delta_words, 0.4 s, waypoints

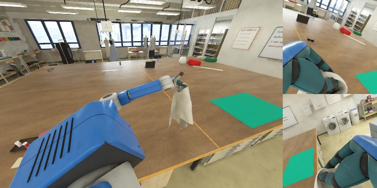R 594 156 99, 20 48 85, 97 0 -23, 0, tips 17 40 124, 17 55 125, 6 45 63. L 303 306 606, 89 45 10, 12 0 -99, 0, tips 14 -43 123, 17 -55 125, 6 -45 63. Base. Head 55 32. Camera 1742, 0 53 85, 100 0 0

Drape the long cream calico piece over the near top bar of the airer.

R right 0 tipaway 0t500512495i502485494m500500500 L right 55 up 40 near 82 cw 10t503489496i502514495m500500500 B500500500
